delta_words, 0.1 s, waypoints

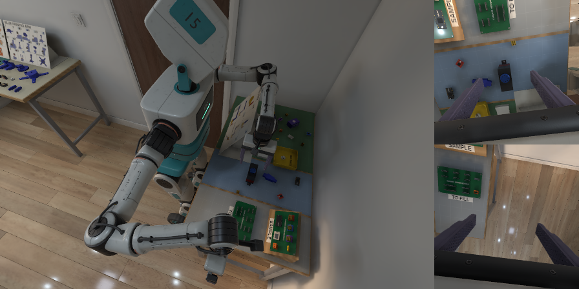R 25 707 113, 0 100 0, -30 0 -95, 128. L 188 777 495, 0 100 0, -95 0 31, 100. Base. Camera 971, 2 79 61, 100 -3 0

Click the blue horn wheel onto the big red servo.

done
